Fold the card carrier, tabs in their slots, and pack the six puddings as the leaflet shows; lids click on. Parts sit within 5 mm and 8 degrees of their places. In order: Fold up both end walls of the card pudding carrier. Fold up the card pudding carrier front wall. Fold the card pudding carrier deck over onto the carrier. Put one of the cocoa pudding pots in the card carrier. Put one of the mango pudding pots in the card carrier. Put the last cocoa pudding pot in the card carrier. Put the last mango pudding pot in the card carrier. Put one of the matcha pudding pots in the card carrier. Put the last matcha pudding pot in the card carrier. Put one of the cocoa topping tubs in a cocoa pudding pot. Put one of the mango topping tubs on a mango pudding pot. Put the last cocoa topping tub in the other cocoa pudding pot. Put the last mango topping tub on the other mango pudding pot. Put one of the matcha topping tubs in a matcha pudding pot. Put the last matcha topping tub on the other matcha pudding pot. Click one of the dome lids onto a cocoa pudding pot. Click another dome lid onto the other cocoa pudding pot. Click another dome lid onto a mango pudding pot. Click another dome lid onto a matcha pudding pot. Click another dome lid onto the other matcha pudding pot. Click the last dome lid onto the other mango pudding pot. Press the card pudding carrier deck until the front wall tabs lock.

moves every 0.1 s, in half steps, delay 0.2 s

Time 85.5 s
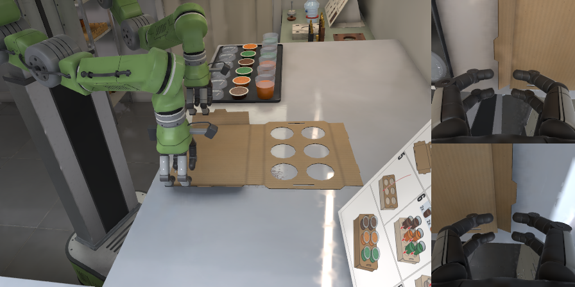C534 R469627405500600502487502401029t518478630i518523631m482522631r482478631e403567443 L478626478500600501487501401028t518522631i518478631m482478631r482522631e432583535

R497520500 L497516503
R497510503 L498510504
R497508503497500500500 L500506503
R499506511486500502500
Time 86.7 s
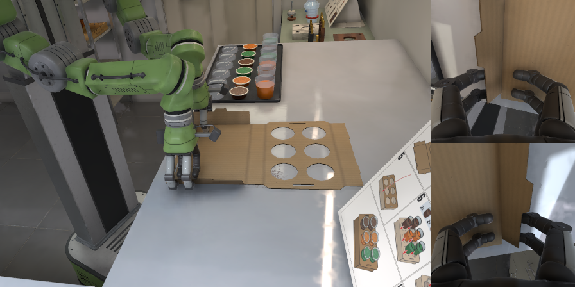C534 R469635409498598480487480403029t518478630i518523631m482523631r482478631e399573450 L477635472503598520488520403029t518522631i518477631m482477631r482522631e435582526

R501492523521500497500i500498499 L496492480476500502500m500502499
R501492523529500496500 L496492480471500504500i500502499
R501494523530498495500m500498499 L496494480470500505500m500503498
R501496523529500496500i500497499m500497499 L496496480471500504500i500503499m500504498
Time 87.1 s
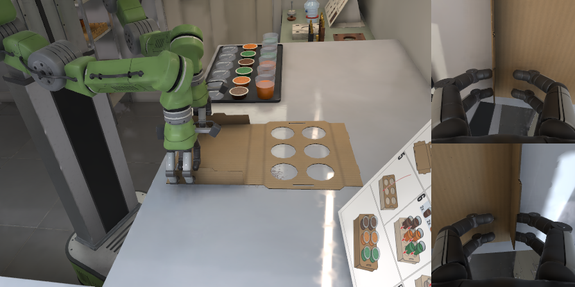C534 R470634413499600492487492401030t518478630i518524631m482524631r482478631e399572450 L477634468502600507488508401029t518522631i518477631m482476632r482522631e435584527

R501500523527500498500i500496498 L496498480474500504500
R503506521524500498500i500495498m500497499 L497506481477500504500i500503499m500504499
R501512520519500497500 L498512483481500503500i500503499
R500512516511500498500m500498500 L497512487487500500500m500500501
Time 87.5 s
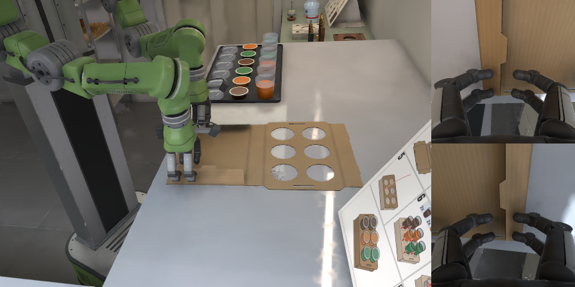C534 R470633418501599512487512402029t518478630i518522630m482522630r482478631e401571447 L476633463499599488488488401028t518522631i518477631m482479630r482522631e433588531

R499508511507500499500i500501501 L496508490492500499500m500498501
Ri500502501
R498504504 Li500499501
Ri500502501m500500501 L498504501
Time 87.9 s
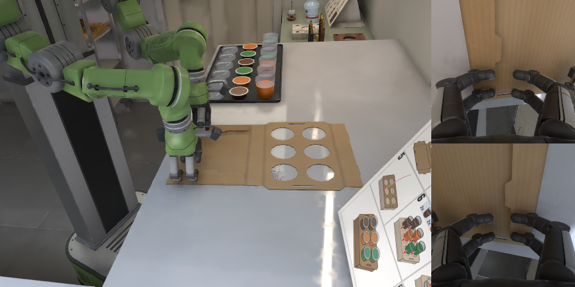C534 R471635421502598520488520403026t518478630i518520629m482521629r482478631e401571446 L476635460498598480488480403026t518522631i518480630m482479630r482522631e432590533

Ri500502502 Li500498501m500499502
Ri500503502m500501502
Li500497501
Lm500498502
Ri500503502m500502502
R497502500500500500500i500504502 L500502503
R497496497i500504503 L500498506503500500500i500497502
R496490490496500501500m500502502 L500490513506500500500
R496484483490500501500 L500482518509500498500m500498502
